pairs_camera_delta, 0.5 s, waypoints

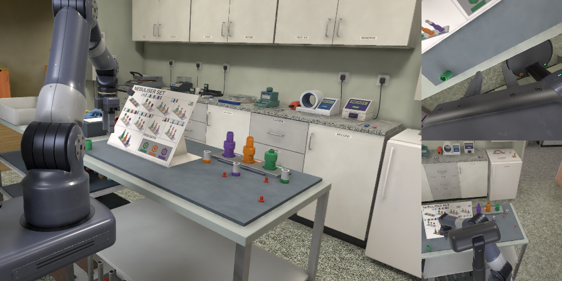R -384 -46 1216, -5 97 24, 61 22 -76, 45. Base. Camera 421, 6 -97 -25

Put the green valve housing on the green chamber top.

position x=-136 y=+12 z=+146 rotation rx=+0.5 ry=-3.1 rz=-0.7 | base forward=+0 left=+0 turn_left=+0.0
